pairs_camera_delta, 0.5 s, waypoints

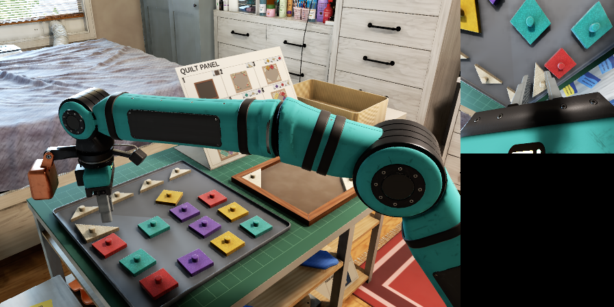R -264 124 855, 2 89 45, 19 44 -88, 30. Camera 1411, -1 -89 -45

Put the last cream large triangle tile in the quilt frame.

position x=-36 y=+14 z=-6 rotation rx=-0.1 ry=-0.2 rz=+0.3
